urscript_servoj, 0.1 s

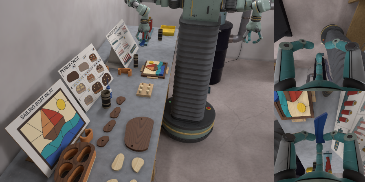R joints 65 93 -74 139 -128 100 -45, 267 -406 176, 0 -1 -100, -48 -88 1, 23, tips 0 -20 133, 18 10 133, -16 10 132. L joints 122 73 -111 126 -114 113 -38, 359 358 292, 0 0 -100, 61 -79 0, 33, tips 0 24 133, 21 -12 133, -21 -13 133. Torso joints 505. Base. Camera 2134 83 981, -80 -23 -55, -28 96 0
servoj([1.1276, 1.6243, -1.2988, 2.4296, -2.2305, 1.7369, -0.7847]) # right
rq_move(214) # right
set_thumb([0.000, -0.020, 0.133]) # right
set_index([0.018, 0.010, 0.133]) # right
set_middle([-0.016, 0.010, 0.132]) # right
servoj([2.1217, 1.2701, -1.9330, 2.1967, -1.9968, 1.9738, -0.6575]) # left
rq_move(196) # left
set_thumb([0.000, 0.024, 0.133]) # left
set_index([0.021, -0.012, 0.133]) # left
set_middle([-0.021, -0.013, 0.133]) # left
set_torso([0.505])
set_base([0.000, 0.000, 0.0000])

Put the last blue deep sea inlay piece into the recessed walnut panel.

servoj([1.1021, 1.3702, -1.3712, 2.4666, -2.3995, 1.7924, -0.5536]) # right
rq_move(241) # right
set_thumb([0.000, -0.017, 0.131]) # right
set_index([0.015, 0.006, 0.131]) # right
set_middle([-0.015, 0.009, 0.131]) # right
servoj([2.1217, 1.2716, -1.9330, 2.1980, -1.9970, 1.9734, -0.6573]) # left
rq_move(195) # left
